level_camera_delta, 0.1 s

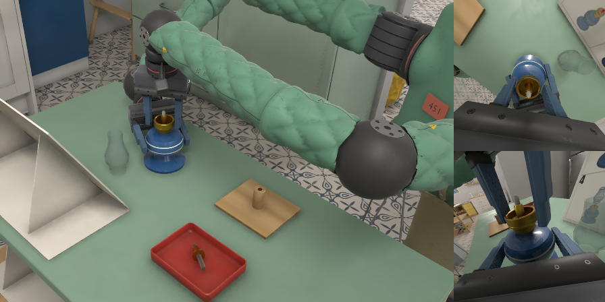R -97 705 974, 37 18 -91, -93 0 -37, 88. L -101 649 982, 0 100 0, -99 0 15, 54. Camera 761, 4 59 80, 100 -6 0

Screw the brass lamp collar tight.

R500500500500500500486 L501500500500446500500
